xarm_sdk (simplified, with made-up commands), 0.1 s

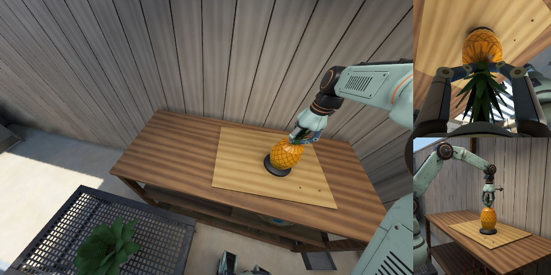R 528 24 231, 0 0 -100, -97 -26 0, 23, tips 0 -19 146, 17 9 145, -17 10 145. Base. Camera 44 238 672, 61 24 -76, 37 -93 0
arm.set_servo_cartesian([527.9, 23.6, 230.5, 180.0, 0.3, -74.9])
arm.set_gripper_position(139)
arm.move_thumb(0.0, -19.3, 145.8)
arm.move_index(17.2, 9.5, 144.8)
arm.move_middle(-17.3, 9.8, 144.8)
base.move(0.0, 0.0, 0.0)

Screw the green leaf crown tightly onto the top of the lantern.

arm.set_servo_cartesian([528.9, 23.7, 231.5, 180.0, 0.2, -74.6])
arm.set_gripper_position(52)
arm.move_thumb(0.0, -4.3, 138.8)
arm.move_index(2.2, -0.5, 136.8)
arm.move_middle(-1.3, -3.2, 134.7)
